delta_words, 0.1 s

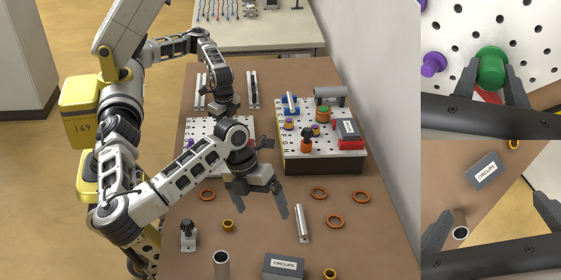R 72 752 700, 30 94 -17, 78 -34 -53, 110. L -4 914 1241, 0 100 0, 72 0 69, 33. Base. Camera 976, -4 61 79, 100 6 0

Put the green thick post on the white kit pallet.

R right 0 L down 3 close 10 B500500500
